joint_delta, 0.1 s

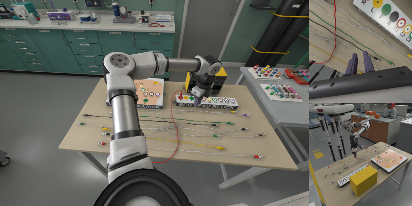R joints -8 106 99 97 74 79 65, 641 -343 972, -1 -1 -100, 47 -88 1, 17. Torso joints 678. Base. Camera 247 -18 1468, 66 -15 -74, -22 -98 0

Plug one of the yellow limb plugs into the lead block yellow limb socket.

R449440469542433447420500
